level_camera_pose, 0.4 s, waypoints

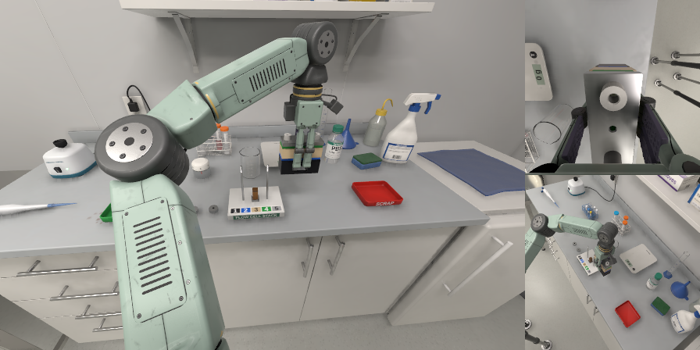R 98 253 455, 0 100 -1, 8 -1 -100, 43. Base. Camera 420, 0 57 82, 100 0 0
R524563364500600499508499400043 B500500500

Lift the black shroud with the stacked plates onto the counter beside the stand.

R532582364501600500508500400030
